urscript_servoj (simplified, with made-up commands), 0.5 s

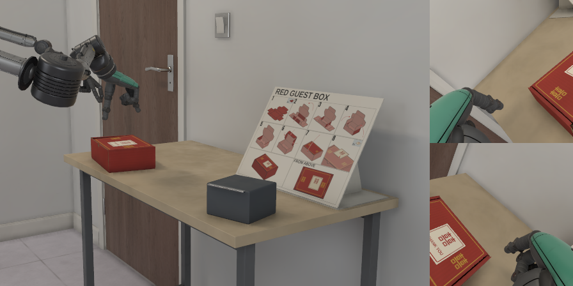R joints 75 23 -73 104 42 -71 52, 511 76 935, 5 11 -99, 89 44 9, 72, tips 15 -12 123, 15 106 124, 7 44 74, -10 40 66, -21 39 60. L joints 56 108 -63 117 93 -30 10, 441 430 933, 9 -10 -99, -99 7 -10, 96, tips 15 13 123, 24 -102 126, 6 -106 125, -10 -40 66, -21 -39 59. Torso joints 240. Base. Camera 223 -1541 1146, 33 93 -18, 94 -33 1
right: servoj([1.3067, 0.4079, -1.2723, 1.8157, 0.7318, -1.2431, 0.9146])
right: rq_move(64)
right: set_thumb([0.015, -0.012, 0.123])
right: set_index([0.015, 0.106, 0.124])
right: set_middle([0.007, 0.044, 0.074])
right: set_ring([-0.010, 0.040, 0.066])
right: set_little([-0.021, 0.039, 0.060])
left: servoj([0.9722, 1.8839, -1.1066, 2.0496, 1.6215, -0.5170, 0.1819])
left: rq_move(0)
left: set_thumb([0.015, 0.013, 0.123])
left: set_index([0.024, -0.102, 0.126])
left: set_middle([0.006, -0.106, 0.125])
left: set_ring([-0.010, -0.040, 0.066])
left: set_little([-0.021, -0.039, 0.059])
set_torso([0.240])
set_base([0.000, 0.000, 0.0000])

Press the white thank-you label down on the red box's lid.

right: servoj([1.1489, 0.3001, -1.2265, 1.6038, 0.6866, -1.0548, 1.0780])
right: rq_move(134)
right: set_thumb([0.015, 0.007, 0.124])
right: set_index([0.015, 0.088, 0.125])
left: servoj([0.9414, 1.6355, -1.0236, 2.0069, 1.4594, -0.6201, 0.1988])
left: rq_move(21)
left: set_thumb([0.015, 0.003, 0.125])
left: set_index([0.024, -0.098, 0.126])
left: set_middle([0.006, -0.099, 0.125])
left: set_ring([-0.010, -0.040, 0.065])
left: set_little([-0.021, -0.039, 0.060])
set_base([0.000, 0.000, 0.0001])
